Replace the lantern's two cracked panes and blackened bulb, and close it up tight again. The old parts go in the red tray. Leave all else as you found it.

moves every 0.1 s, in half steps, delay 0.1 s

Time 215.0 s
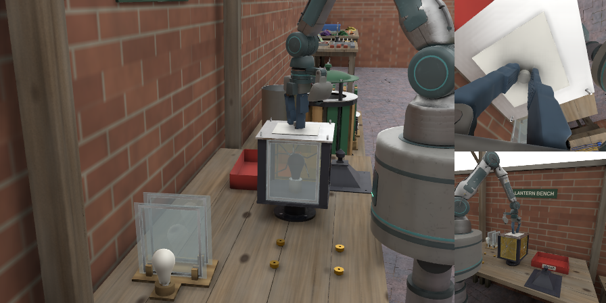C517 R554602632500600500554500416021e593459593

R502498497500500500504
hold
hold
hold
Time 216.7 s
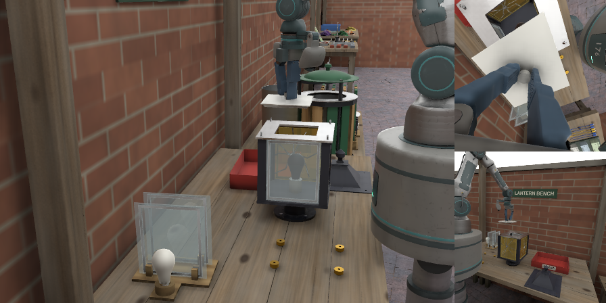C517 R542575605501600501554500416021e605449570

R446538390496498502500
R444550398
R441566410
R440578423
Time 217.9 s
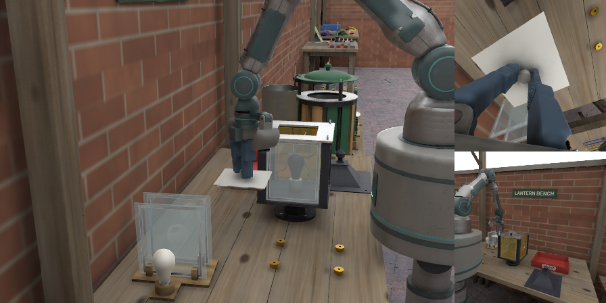C517 R510625576501600499555499416021e558475569

R480626513
R484626511
R490620508
R497608505
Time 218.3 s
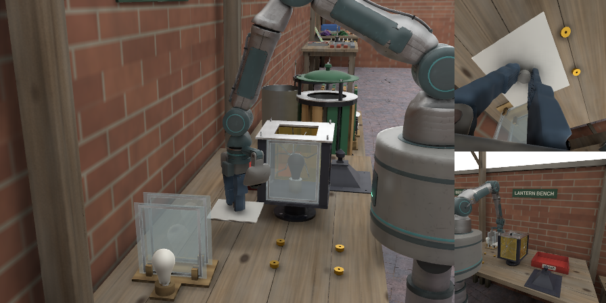C517 R505653578501600499555499416021e541500573

R502588504
R503568502
R503544502
R503528499
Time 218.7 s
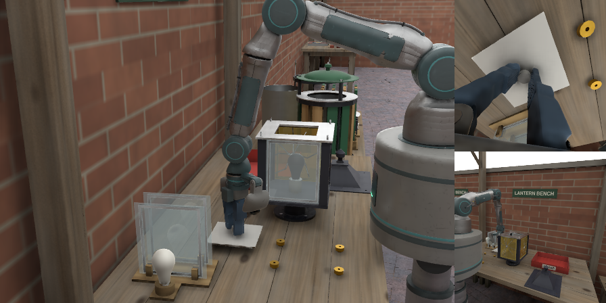C517 R505669578500600499555499416021e535513574

R502518501
R503514499
R502506501
hold
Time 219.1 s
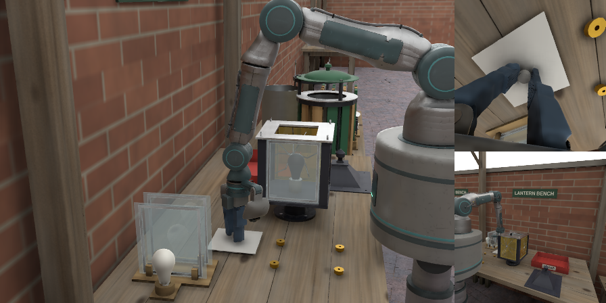C517 R505672578500600499555499416021e534516574

hold
R502496501
hold
hold
hold
R503498499500500500513
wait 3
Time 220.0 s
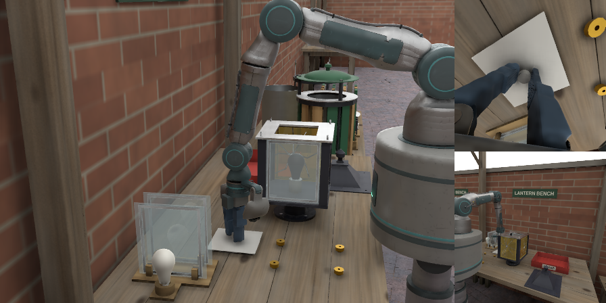C517 R505672578500600499555499416034e534516574

hold
R504498498
R506500494
R506500494502500501500
hold
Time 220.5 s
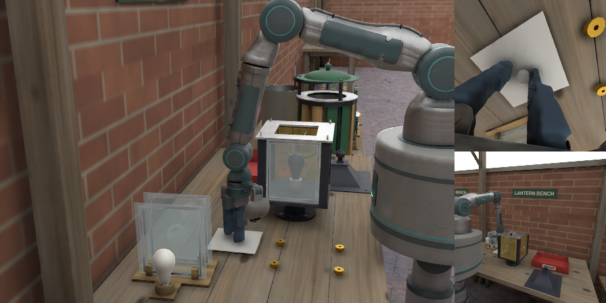C517 R506672578500600499555499416034e534516574

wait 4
R502498501
hold
R503498502
hold
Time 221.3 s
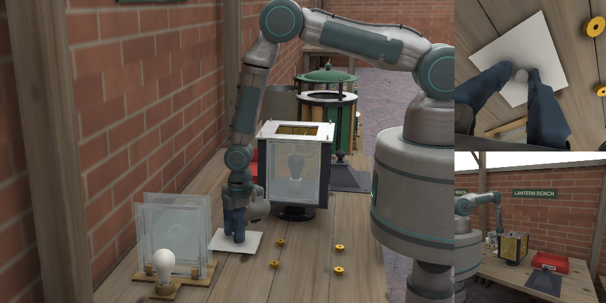C517 R506672578500600500555500416034e534516573

hold
hold
R502476501
R502452501500500500529
R501418503
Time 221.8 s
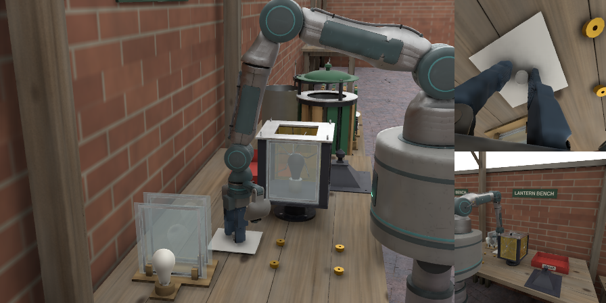C517 R506670578500600500555500416034e535512573

R504398505
R501378513500504500500
R503374521500506500500
R505372529498508499500
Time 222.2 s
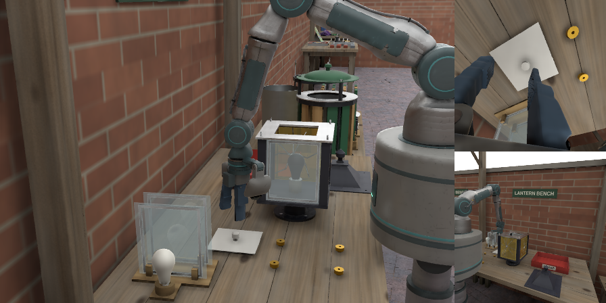C517 R506652579500600500554500416063e541499573

R509374536498510499500
R511374544498512499500
R514376547501514498500
R520380552501516498500
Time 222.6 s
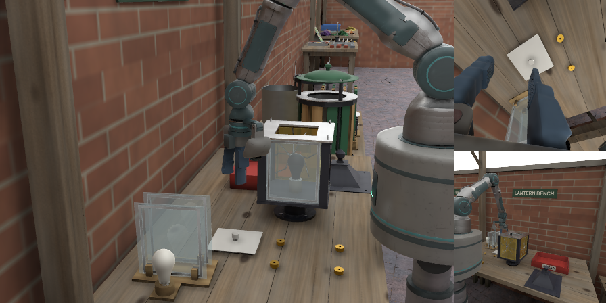C517 R507624587499600499547500412063e559476575

R526384556501518498500
R535388563500520500500
R543394567500522500500
R555406573501526498500
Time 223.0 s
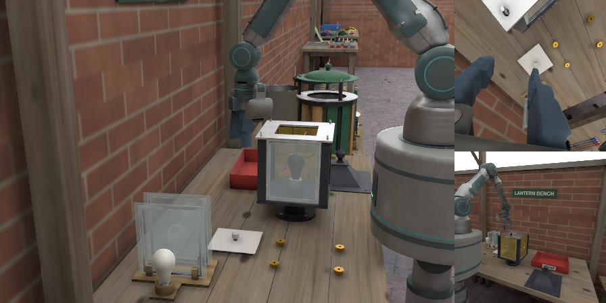C517 R512603597499600500537500407063e571466577

R564418577501528498500
R573436584501528498500
R581450589500530498500
R588470594500534498500
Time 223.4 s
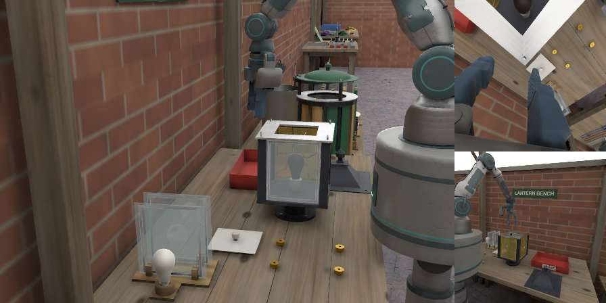C517 R525586614499600500517500401063e589457581

R590486595500536498500
R592502595500536498500
R589512595502536498500
R583522588502530498500
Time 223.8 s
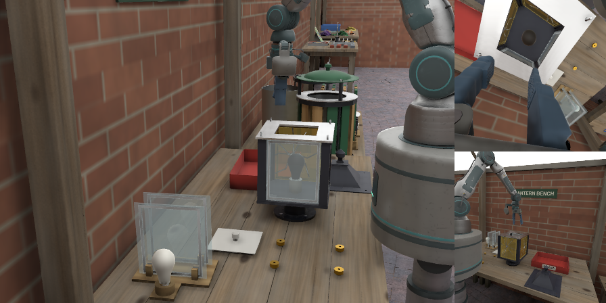C517 R541583631499600499495499400063e596455586

R572530578502520498500
R550532556502510500500
R531530533
R515518511504502499500
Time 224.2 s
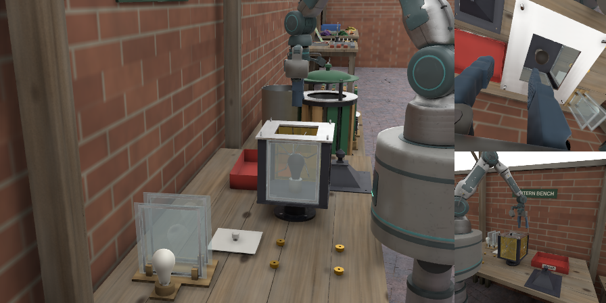C517 R555589648499600499479499402063e599458596

hold
hold
R500498500500500500500
R500498500
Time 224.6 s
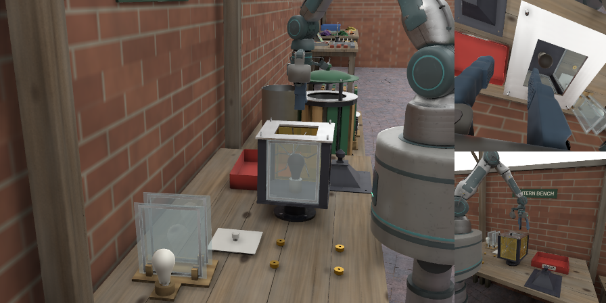C517 R556591649500600500479500402063e599459596

hold
hold
hold
hold
R501498496
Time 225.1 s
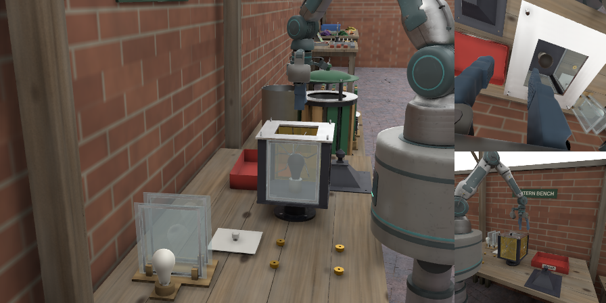C517 R556591649500600500479500402063e599459596

R501498494
hold
R501496496
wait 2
R502514498
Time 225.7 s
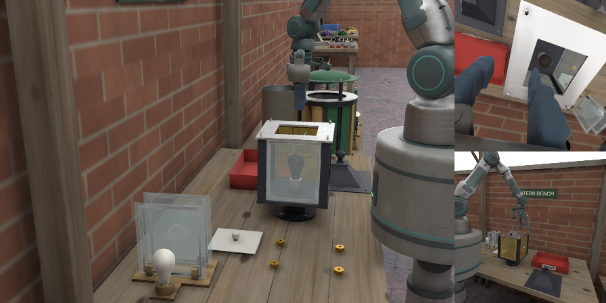C517 R556591649500600500479500402063e599459596

R502532498
R502552498
R502558498
R503556497
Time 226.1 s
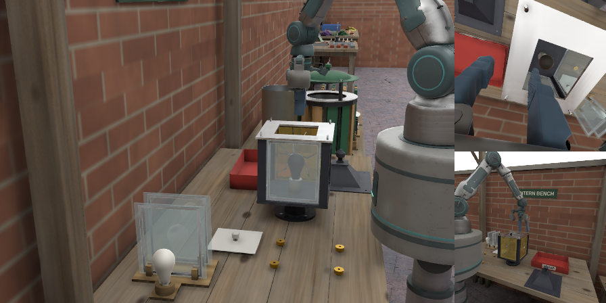C517 R556597649500600500479500402063e596461599

R503546497
R504530499
R503518503
R503508503
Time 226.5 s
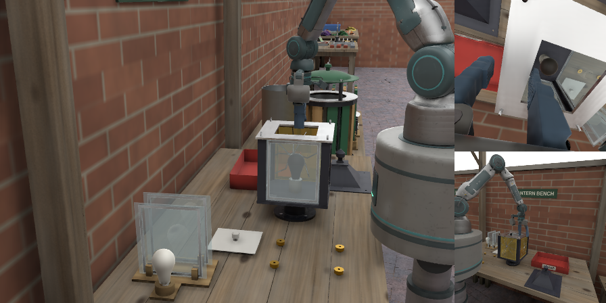C517 R556607649500600500479500402063e592466605

hold
hold
R502498498500500500493
hold
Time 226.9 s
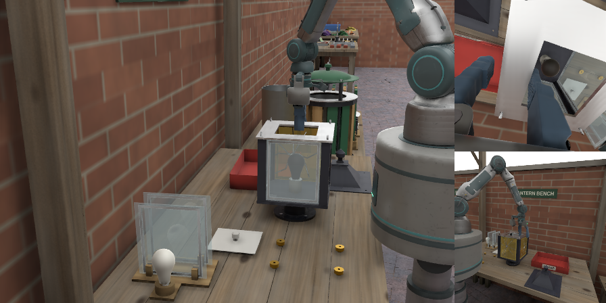C517 R557608650500600500479500402063e592466606

hold
hold
R502496500502500500477
hold
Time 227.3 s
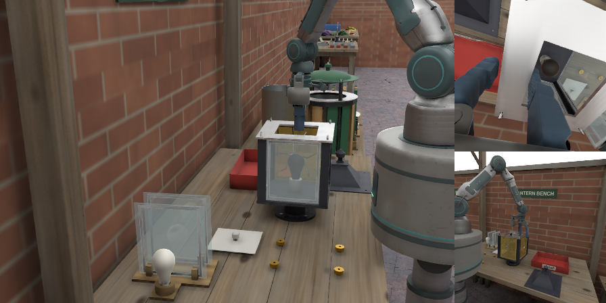C517 R557608650500600500479500402050e592466606

hold
hold
R500496498
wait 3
R502478498
R502460498
